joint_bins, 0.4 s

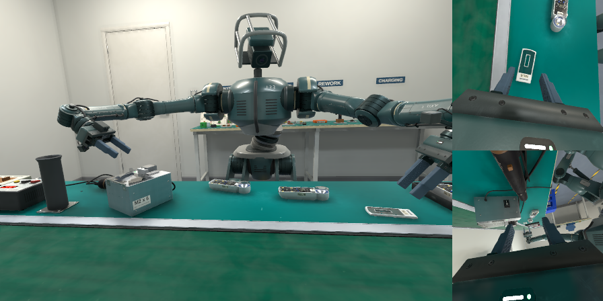R joints 82 58 -80 44 -42 103 -101, 508 -405 889, -4 81 -58, -100 -5 0, 58. L joints 74 34 -34 24 -104 106 -105, 581 385 827, -3 -58 -82, -100 4 0, 52. Torso joints 266. Base. Camera 1145 101 1019, -96 -23 -19, -23 97 -4

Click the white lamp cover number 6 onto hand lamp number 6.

128 128 128 128 128 128 128 135 121 129 130 138 130 126 133 120 128 128 128 128
